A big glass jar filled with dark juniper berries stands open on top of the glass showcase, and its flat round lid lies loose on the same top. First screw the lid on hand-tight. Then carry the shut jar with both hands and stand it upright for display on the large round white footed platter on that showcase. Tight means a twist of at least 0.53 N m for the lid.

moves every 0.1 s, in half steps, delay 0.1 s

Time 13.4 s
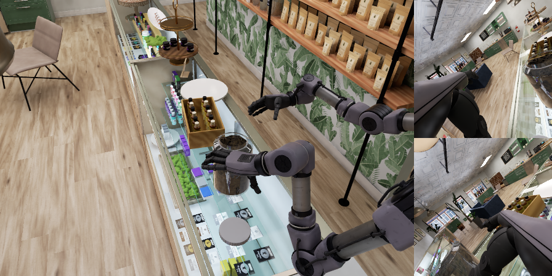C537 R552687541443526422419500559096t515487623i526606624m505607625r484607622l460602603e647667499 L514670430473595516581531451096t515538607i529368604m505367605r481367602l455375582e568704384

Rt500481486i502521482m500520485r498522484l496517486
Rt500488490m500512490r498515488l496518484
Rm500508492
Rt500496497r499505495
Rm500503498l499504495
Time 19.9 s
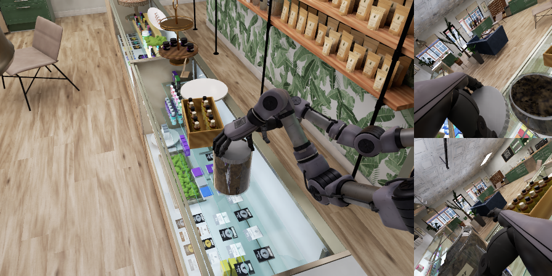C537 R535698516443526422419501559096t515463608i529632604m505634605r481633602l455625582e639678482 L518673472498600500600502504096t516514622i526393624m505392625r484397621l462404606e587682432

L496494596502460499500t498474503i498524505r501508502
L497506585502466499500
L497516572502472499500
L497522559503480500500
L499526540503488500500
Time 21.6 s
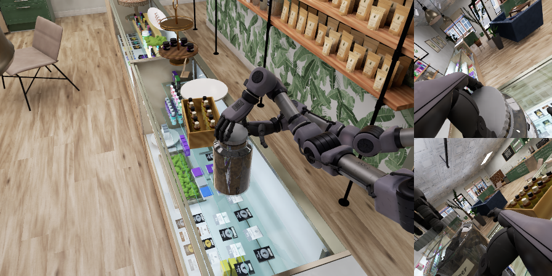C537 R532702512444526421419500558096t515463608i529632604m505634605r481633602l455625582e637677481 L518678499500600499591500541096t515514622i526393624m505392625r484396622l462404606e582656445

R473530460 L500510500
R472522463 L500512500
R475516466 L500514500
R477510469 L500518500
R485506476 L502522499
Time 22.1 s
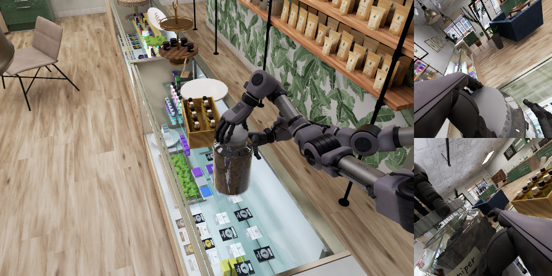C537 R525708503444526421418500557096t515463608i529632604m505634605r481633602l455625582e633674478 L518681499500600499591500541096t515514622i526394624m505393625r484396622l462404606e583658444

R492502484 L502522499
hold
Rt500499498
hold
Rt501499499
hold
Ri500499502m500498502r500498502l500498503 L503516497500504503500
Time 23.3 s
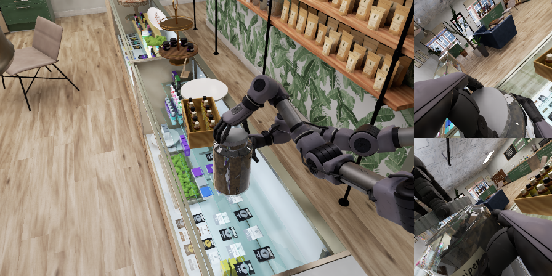C537 R523708500444526421418499558096t516462606i529629609m505627611r482627608l456619589e631673476 L518682499501600498600499508096t517515622i526394624m505393625r484397622l462404606e585665442

Rt499504503i500495503m500498500l501497503 L507512496501602502500
Rt499513509i499490507m500496501r500497501 L505512493501602502500
Rt499523514i499486508m500493502r500495502 L505512493500602503500
R502502496499498498500t499524514i499485508m500492503r500495502 L502512493500602503500
R501502494t499523513i499483509m500489504r500496502l500499501 L499512493501602502500
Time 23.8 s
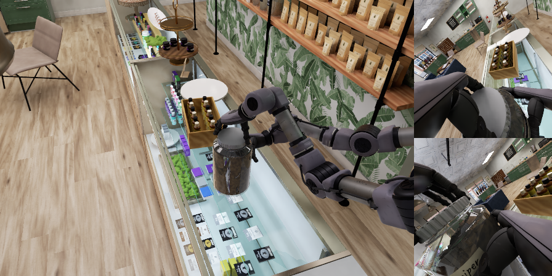C537 R523708500444526421418499558096t515466610i528627610m505626612r482623611l457616593e631673476 L520682499499600499567500426096t515516621i526396625m505395626r484398622l462404606e585678434

Rt500524512i499480510m500486506r500495502l501496504 L498512491501600502500
Ri499480510r500495502 L498512491501602502500t497475504i498522504m500515501r501504501
Ri499480510r500495502 L496512493500602500500t500465504i499518504m500511500r500502500
L494512492502600499500
L495512494502602499500
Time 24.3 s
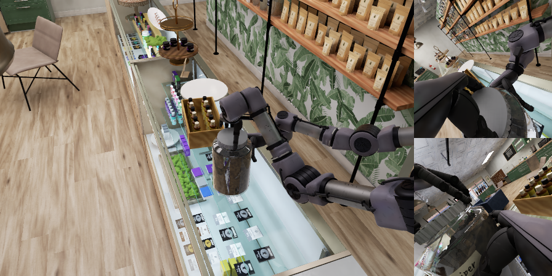C537 R523708501444526421418500558096t514470613i528625612m505624614r482621612l458612596e632673477 L520683497498600499483499401096t518516622i526396625m505395626r484399623l462404606e567675428

Rt502519509i499481508m500487504r499497501 L495512497502596499500
Ri499481508r499497502 L496510498503574497500
Ri499480509r499497502 L497510500503548497500
Ri499481508r499497502 L501512502504524499500
Rt502511505i499482508r499496502
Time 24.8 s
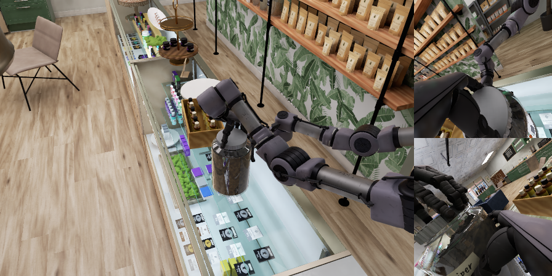C537 R523708501444526422419500558096t515475616i528624612m505623615r482620612l458611597e632673477 L519683496499600500427499432096t521516622i526395624m505395625r484399622l462404606e556658429

Rt502508504i499484508m499489504r499496502
Rt502502501i500486507m499490504r498497502 L502510506502502499500
Rt502499499i500488506m499491503r498497502
Ri500488506r498497502
Ri500489506r498496502 L503510503t496475504i499515504m500509501
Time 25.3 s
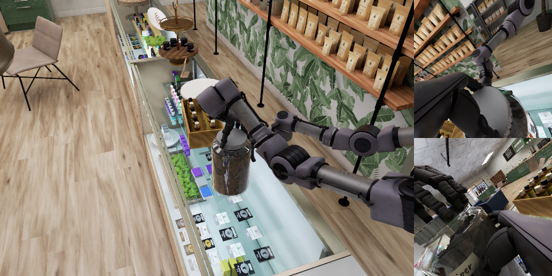C537 R523708501443526422419499559096t515471614i528624613m505622615r483619613l458611597e632673477 L519683496499600500426499433096t522516622i526395624m505395625r484399622l462404606e556657430

Ri500489506m499492503r498496502 L503510503503498497500t498492502i500505501m500503500r500501500
Rt501502501i500489505m499492503r498496502 L501512504502496499500t500501500i500499500m500499500r500499500l500499500
Ri500489505r498496502 L501510504502496499500
Ri500490505r498496502 L503510503502494499500t499499500i500499500m500499500r500498500
Ri500490505m499493502r498496502 L502508499502494499500t498497500i500498499m500498499r500498500l500499499
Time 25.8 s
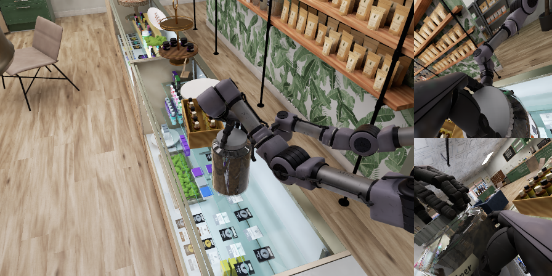C537 R523708502443526422419499559096t515470613i528623613m505622616r483618614l458611597e632673477 L519683496499600501428500431096t523521620i526394624m505394625r484398622l462404606e556658430

Ri501490504m499493502r498496502 L502506499502490499500t498498500i501494497m500496498r500497500l499497499
Ri501490504m499493502r497496502 L502506499500476500500t496500499i501493496m500493496r499491496l499493497
Ri501491504m499493502r497496502 L504506499500458500500t494502498i501492495m500491495r499488494l498492495
Ri501491504m499493502r497496502 L506506501502432499500t494503497r499490494l498490493
Ri501491504m499493502r497496502 L505504503502408499500t496503497i500498498l498491494
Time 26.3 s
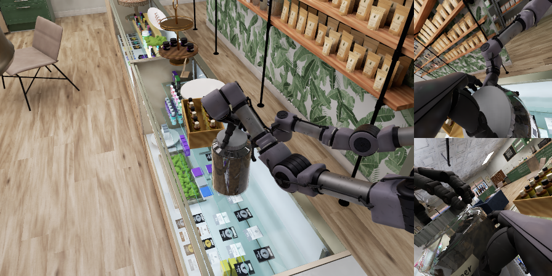C537 R523707501444526422419499558096t515470612i528622613m505621616r483618614l458611597e631673477 L519683497499600500447500415096t515526615i527385619m505385620r483387618l460397603e558664428

Rt501501500i501494503m499495502r497497502 L505504503502398499500t497504497l498492494
Ri501494503m499495502r497496502 L504502505503396500500t499504498l499495496
Ri501494503m499494502r497496502 L503502503501396502500t500504498
Rt502501501i502493504m499494502r497495502 L500500503500398500500t502496503
Ri502493504m499494502r497496502 L500498503500394500500t503493505l499497498
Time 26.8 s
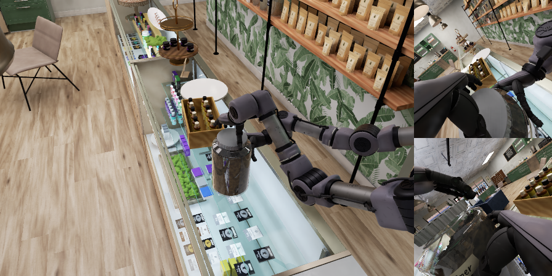C537 R523708501444526422419499558096t515469611i528623613m505622616r483619614l458611597e631673477 L520684498499600501535501406096t512532611i527384618m505383619r483384616l459390598e574679429

Ri502493504m499494502r496496502 L500498503500394503500
Ri502493503m499494502r496496502 L497500503500396503500t501497501l500499499
Ri502493503m499494502r496496502 L496500501500396500500t500499500
Ri502493503m499494502r496496502 L496498501500398500500
Ri502494503m499494502r496496502 L496498501498396501500
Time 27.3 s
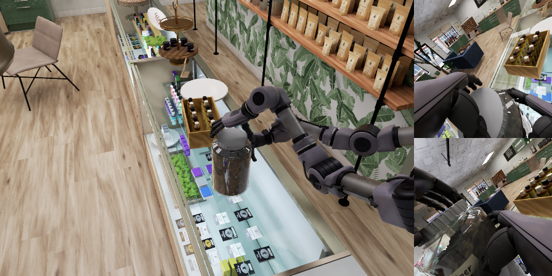C537 R523708501444526422419499558096t516469612i528623613m505622616r483619615l458611597e631673477 L519683499500600500597500475096t515523618i527384618m505383619r483384616l458389596e588676437

Ri502494503m499494502r496495502 L494500499498396501500
Ri502494503m499494502r496495502 L493500498500400500500
Ri502494503m499494502r496496502 L495498497500426500500
Ri502494503m499494502r496496502 L498498494500450500500
Ri503494503m499494502r496496502 L501502494500476500500
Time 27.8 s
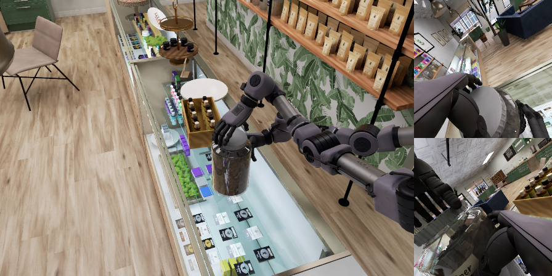C537 R523708501444526422419499558096t516469612i528623613m505622616r483618615l458611597e631673477 L517683499500600500585500553096t515522618i527384618m505383619r483384616l458389596e582656445

Ri503494503m499494502r496496502 L500502497
Ri503494503m499494502r496496502
Ri503494503m499494502r496496502
Ri503494503m499494502r496496502
Ri503494503m499494502r496496502
Ri503494503m499493502r495495502 L502504496
Ri503494503m499493502r495495502 L502504493
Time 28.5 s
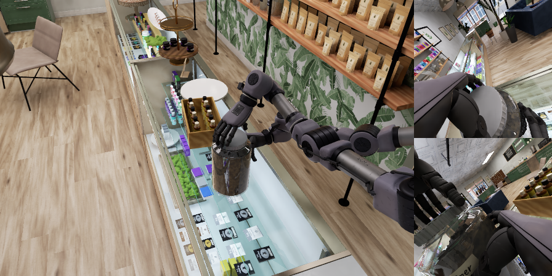C537 R523708501444526422419499558096t516469612i528623613m505622616r483619615l458611597e631673477 L517683499500600500581500559096t515522618i527384618m505383619r483384616l458389596e580652446

Ri503494503m499494502r495496502
Ri504494503m499494502r495496501
Ri504494503m499494502r495496501
Ri504494503m499494502r495496501
Ri504494503m499494502r495498501 L502502499t500498501i500501501m500503502r500502502l501503502
Ri504494503m499493502r495498501 L502502499500502500500t500496502i500503502m500506503r500504503l501505503
Rt500502500i504494503m499493502r495498501 L502502499500504500500t500496502i500504503m500506503r500505503l501505503
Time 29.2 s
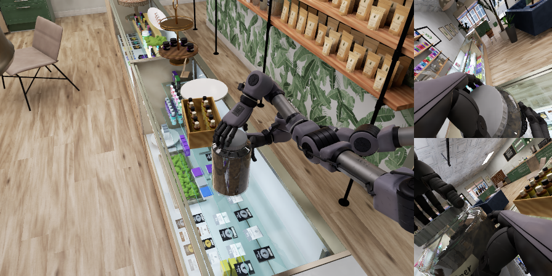C537 R523708501444526422419499558096t516469612i528623613m505621616r483618614l458611597e631673477 L517683499500600500581500558096t515522618i527385618m505384620r483384616l458389597e581653445

Ri504494503m499493502r495497501 L500504497500506500500i500504503m500500499r501505503l501504503
Ri504494504m499493503r495497501 L503504497499508498500i499505503m500499499r501505503l501504503
Rt501501501i504494503r495497501 L503504497499506498500t500500499i499506503r500505503l501503503
Ri504493504m499493503r495498501 L502502499500506500500t500503498i500503501m500502500r500501500
Ri505493503m499492502r495498501 L502504499500506500500t500494502i499508502m500504501r500503501
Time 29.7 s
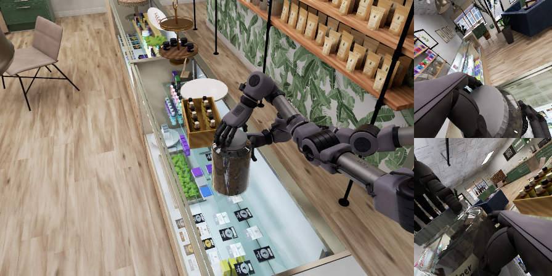C537 R523708501444526422419500558096t516469611i528623613m505622616r483619614l458611597e632673477 L518683498500600500584500554096t515518620i527389622m505385620r484391621l460396602e581655445

Ri505493503m499493502r495498501 L503504500500506500500t500481506i499513504m500507502r500505501
Ri505493503m499493502r495497501 L503504500500508500500t500470506i499519504m500510502
Ri505494503m499493502r495497501 L504504499500514500500t500475504i499517504r500505501
Ri505494503m499493502r495498501 L506506501500526500500t501473502i499520505m500512503l500502501
Ri505494503m499493502r495498501 L506506501500544500500l501503501
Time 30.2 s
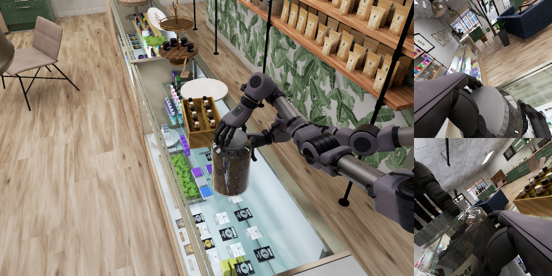C537 R523708501444526422419500558096t516469611i528623613m505622616r483619614l458611597e631673477 L517683498500600500588500548096t515510622i526393623m505388621r484393621l460397603e582658444

Ri505494503m499493503r495498501 L508506501499564498500i499520505
Ri505494503m499493503r495497501 L507506499499576498500
Ri505494503m499493503r495497501 L507508499500582497500
Ri505494504m499492503r495498501 L506508498502584499500
Ri505493504m499492503r495498501 L506508498500584500500
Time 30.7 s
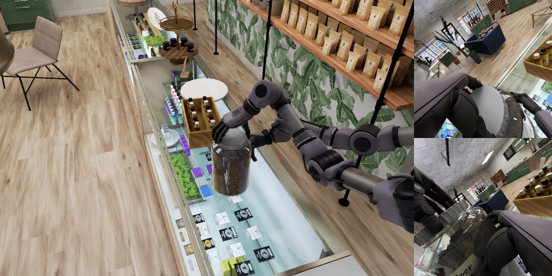C537 R523708501444526421419500558096t516469611i528623612m505622616r483619613l458611597e631673477 L519683499500600500600500493096t514510622i526393623m505389622r484393621l461401604e588672439

R500504487i505493504m499492503r495498501 L503508497499584498500
R499504486i506493504m499492503r495497501 L503508497499584498500
R497504484t501502501i506492504m499491503r495497501 L503508497499584498500t501473502i499519505m500510502r500508502
R495504481i506492504m499491503r495497501 L503508500499584498500
R495504478i506492504m499491503r494498501 L503508500500580497500
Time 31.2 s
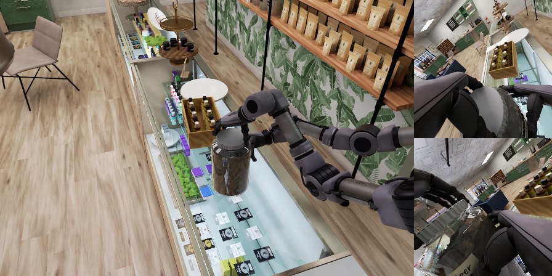C537 R523708501443526422419500559096t516469612i528624613m505622616r483619613l458611597e631673477 L520683498499600500568501427096t515511623i526394624m505389622r484394621l461401604e584679433

R494504477t500502502i506493504m499492503r494498501 L503510500500576497500
R494504474i506493504m499492503r494498501 L503512500499564498500i499518504m500508501r500505501
R497502477t499503502i506493503m499492503r494497501 L503512503499554498500i499519504m500509502
Ri506493503m499492503r494497501 L503512503502548499500
Ri506493503m499492503r494497501 L504512505502540499500
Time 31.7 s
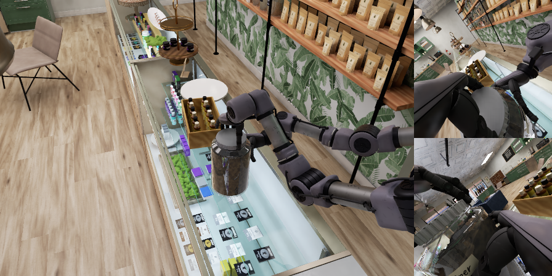C537 R522708501443526422419500559096t516469612i528623613m505622616r483619613l458611597e631673476 L520683497499600499514499401096t518514622i526395624m505391623r484396622l461400604e571678428

Ri506493503m499492503r494497501 L505514503500532497500
Ri506493504m499492503r494497501 L507514505500528497500
Ri506493504m499492503r494497501 L507514505502522499500
Ri506492504m499492503r494498501
Ri506492504m499492503r494498501
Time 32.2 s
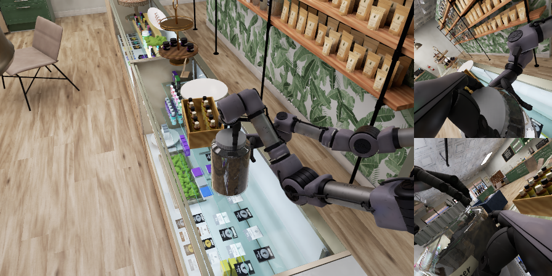C537 R522708501443526422420500560096t516469611i528624612m505622615r483619613l458611597e631674476 L519683496499600500490500401096t521514622i526395624m505392623r484397622l461400604e566676426

Ri506492504m499492503r494497501
Ri506492504r494497502
R498502478i506492504m499491503r494497501 Lt497482504i499511503m500505501r500503501
R495502478i506492504m499491503r494497502 L508512506500504497500t499497501i500502501m500501500r500501500
R495502478i506493504r494497502 L508510509500500497500t500499500i500499499m500499499r500499500
R498502481i506493504m499492503r494497501 L505508506500498500500t501498501r500498500l500499499
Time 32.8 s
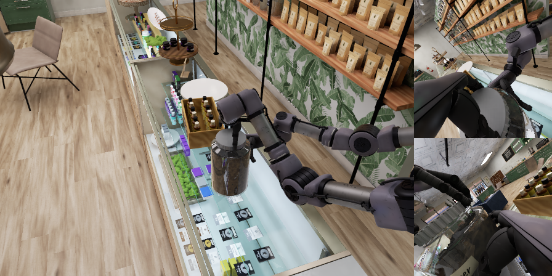C537 R522708500443526422419500559096t516468611i528623612m505621615r483619613l458611597e631673476 L520684496500600500489500401096t521518621i526395625m505393624r484398622l461400604e566676426

R499502483i506493503m499493503r494496502 L504504505500496500500i500495498m500497499r500497500l500498499
R500502484i506493503m499493503r494496502 L503504503500494500500i501494497l499498499
Ri506493503r494497501 L502494499500494500500t502495502i501492496m500495498r500496498l499495498
Ri506493503m499492503r494496502 L500476497t499499500i501492495m500491495r499492495l498491494
Ri506493504m499492503r494496502 L488458489502496496500t496504497i501488492m500489493l498489492
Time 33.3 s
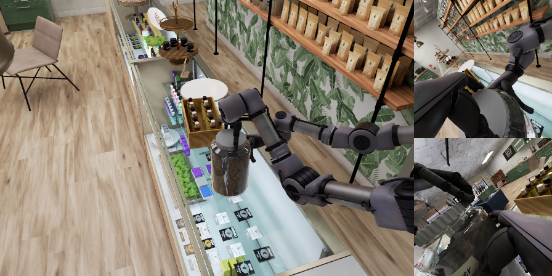C537 R522708500444526422419500558096t515468611i528623612m505622615r483619613l458611597e630671477 L520683497500600500493500400096t521521620i526392624m505388621r484393621l460395601e567676427

Ri506493504m499492503r494496502 L469450471505492488500t494509495i502486490m500489493r499492495l498492493
Ri506494504m499492503r494496502 L452456454510486474500t496509494i502487489m500490492r499492495l498489490
Ri506494503m499492503r494496502 L440478443513478459500t498508493i501489490m500490491r499490493l497488487
Ri506493503m499492503r494495502 L436502441518472449500t500509492i501490491m500492492r499489492
Ri506493503m499492503r494495502 L443520443521470444500i501493494r499488490
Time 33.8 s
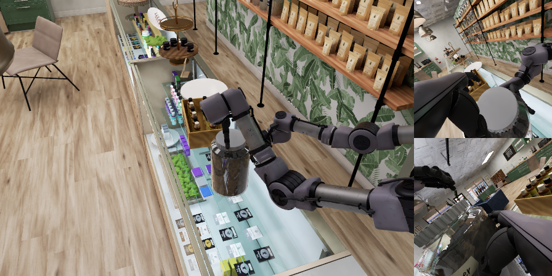C537 R521708500444526422419500558096t515468611i528623613m505621616r483619614l458611597e630671477 L510673488521597509507508401096t515530615i528373609m505370608r482378611l456381589e554672419

Ri506494503m499493503r494495502 L451532450521468441500t500506494r499491492
Ri506494503m499493503r494496502 L459540456521468441500m500499500l499497496
R501504489i506494503m499492503r494496502 L466548465521468444500
Ri506494503m499492503r494496502 L473554470521468444500l499497496
Ri506494503m499492503r494495502 L481560474520468442500l499497496
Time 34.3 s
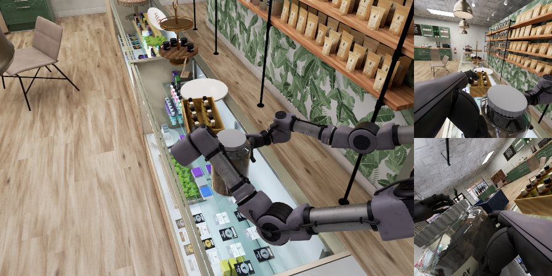C537 R522708500444526422419500558096t515468611i528623613m505621616r483619614l458611597e630671477 L500681478560571537540514410096t515538607i529368605m505367605r481367602l456378586e542678394

Ri506494503m499492503r494495502 L492564484520468442500l499497496
Ri506494503m499492503r494495502 L505572496520470445500
Ri506494503m499492503r494495502 L523580512517474455500
Rt501504502i506494503m499492503r494495502 L537578526512480467500
Ri506494503m499492503r494495502 L548564536506490482500
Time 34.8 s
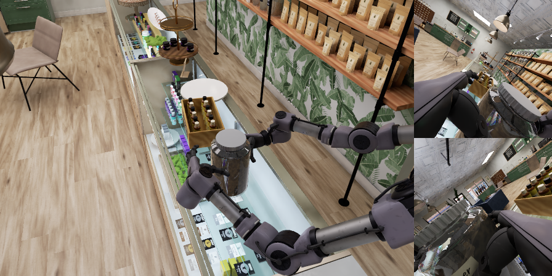C537 R522708500444526421419500558096t515468611i528623613m505621616r483619614l458611597e630671477 L502698479571530564566502425096t515538607i529368605m505367605r481367602l455375581e547689379

Ri506494503m499492503r494495502 L549546540
Ri506494503m499492502r494496502 L542532538
Ri506494503m499492502r494496502 L538524534
Ri506494503m499492503r494495502 L529516523
Ri506494503m499492503r494495502 L520510515
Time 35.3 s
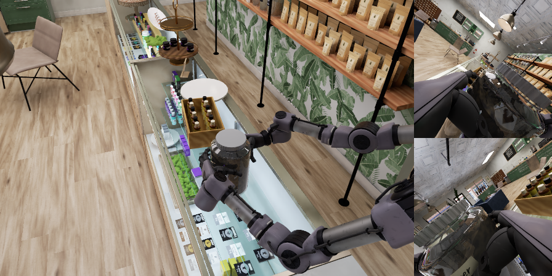C537 R522708500444526421419499558096t516468611i528623613m505621616r483619614l458611597e630671477 L513708489571526566568500427096t515538607i529368605m505367605r481367602l455375581e557696385

Ri506494503m499492503r494495502 L511506507
Ri506494503m499492503r494495502
Ri506494503m499492503r494495502 L502502499
Ri506494503m499492503r494495502
R499504486i506494503m499492503r493495502 L503502500i500504503m500503503r500503503l501503504
R495504481i506494503m499492503r493496501 L507502505i499506505m500505505r501506505l501504506
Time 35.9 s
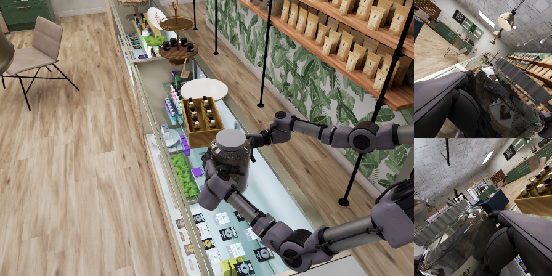C537 R522708500444526421419500558096t516468611i528623613m505622616r483619614l458611597e630671477 L515709491571526566568500427096t516538607i529368605m505367606r481367602l455375582e559697386

R492502478i506494503m499492503r493496501 L510500510i499505505m500505505r501506505l501504505
R488502473i506494503m499492503r494496501 L514500514i500499500m500506505r501505505l501504505
R485502469t499506504i500493504m500497501r500499501 L521500519m500506504r501505504l501505506
R484502464t499504503i500495503m500498501r500499500 L523500522t500497502i500504503m500502500r500504503l501503503
R482504463 L526502525t500495504i499507504m500502500r500502501
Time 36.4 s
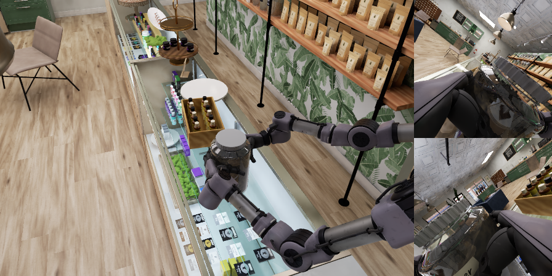C537 R521708500444526421419500558096t514465609i528623613m505622615r483620614l458611597e629668478 L515708491570526566569500427096t514538606i529368606m505372611r482375609l457383592e559698387

hold
R486504467m500497501r500499500
R486504467
hold
R486502467r500501500 L525500524
R487494469e492502478 L525492524e517496517
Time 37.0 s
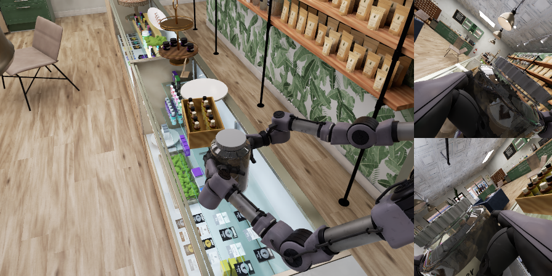C537 R520708499444526421418500558096t512464609i528625612m505624615r482621612l458611597e629666479 L515708491571526566568500427096t514537607i529370607m505372610r482375609l457384592e560698387

R486482470e492482484 L525480524e517484517
R484466471r500498501e492466484 L523464525e517472517
R479448471e493472475 L516446526e514464517
R473432473e495476468 L512430527e511458517
R476440473e491470474 L512436524e511460517
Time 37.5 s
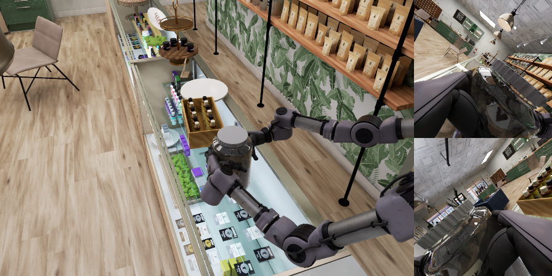C537 R522701498444525421419501558096t509464608i528627610m505626614r482623611l458611597e630663478 L517702492571525566569499427096t509537607i529369606m505371610r482374609l457384592e560692387

R481448474e490460482 L515446521e510462515
R483448476e489454486 L515446521r500502501e510458515
R478444477e490452488 L512444521e508458516
R478446477e488452489 L511446522e507460518
R480448475e488452489 L512448521e507460518
